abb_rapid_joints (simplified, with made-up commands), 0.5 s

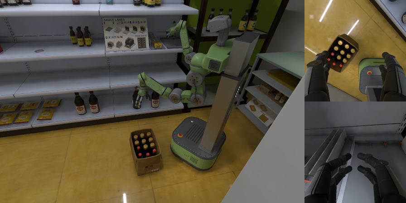R joints 9 35 66 55 124 123 -118, 682 -351 1014, 76 -35 -54, -48 -87 -12, 13, tips 18 -16 147, 18 13 147, -18 13 146, -18 -16 146. L joints 13 -17 81 49 59 -147 136, 485 288 587, 0 0 -100, -1 -100 0, 126, tips 19 74 147, 18 -74 147, -18 -74 147, -18 74 147. Torso joints 373. Base. Camera -294 1176 1489, 48 -63 -60, -78 -62 3
T_ROB_R: MoveAbsJ [9.1,35.0,65.5,55.4,124.0,123.4,-118.4], v10, fine, tool0;
T_ROB_R: g_MoveTo 13.2;
T_ROB_R: Set_thumb [18.4,-16.3,146.7];
T_ROB_R: Set_index [18.4,13.0,146.8];
T_ROB_R: Set_middle [-18.4,12.9,146.4];
T_ROB_R: Set_ring [-18.4,-16.1,146.4];
T_ROB_L: MoveAbsJ [12.6,-17.2,80.9,48.7,59.3,-147.1,136.5], v10, fine, tool0;
T_ROB_L: g_MoveTo 126.1;
T_ROB_L: Set_thumb [18.7,74.3,146.8];
T_ROB_L: Set_index [18.4,-73.6,147.2];
T_ROB_L: Set_middle [-18.4,-73.9,146.9];
T_ROB_L: Set_ring [-18.4,73.5,146.8];
Set_torso [373.1];
Set_base [0.0,0.0,0.0];

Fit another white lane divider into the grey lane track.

T_ROB_R: MoveAbsJ [1.3,48.3,51.6,47.6,127.6,112.3,-106.1], v300, fine, tool0;
T_ROB_R: g_MoveTo 13.1;
T_ROB_R: Set_thumb [18.4,-17.0,146.9];
T_ROB_R: Set_index [18.4,12.8,146.8];
T_ROB_R: Set_middle [-18.4,12.8,146.5];
T_ROB_R: Set_ring [-18.4,-16.6,146.2];
T_ROB_L: MoveAbsJ [12.6,-17.3,81.0,48.7,59.4,-147.1,136.5], v10, fine, tool0;
T_ROB_L: Set_thumb [18.7,75.1,146.8];
T_ROB_L: Set_index [18.4,-73.7,147.1];
T_ROB_L: Set_middle [-18.4,-74.0,146.8];
T_ROB_L: Set_ring [-18.4,73.6,146.8];
Set_base [-0.1,0.1,0.0];
